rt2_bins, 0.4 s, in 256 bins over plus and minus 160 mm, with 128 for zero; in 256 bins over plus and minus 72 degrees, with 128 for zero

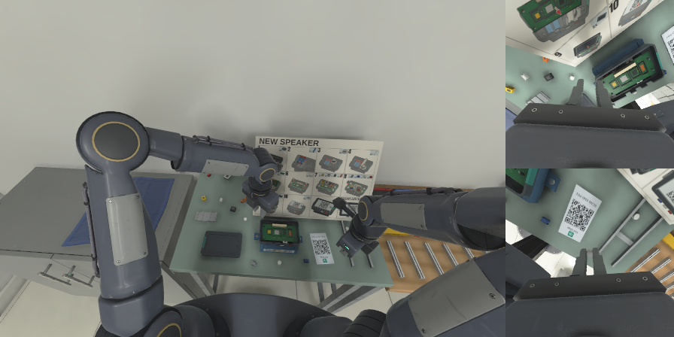R 308 -262 76, 0 -1 -100, 65 -76 1, 11. L 415 6 94, 0 0 -100, -65 -76 0, 23. Base. Camera 52 5 695, 68 5 -73, 7 -100 0

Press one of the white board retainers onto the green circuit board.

0 163 201 137 128 128 196 255 139 156 104 129 128 80 202 128 128 128
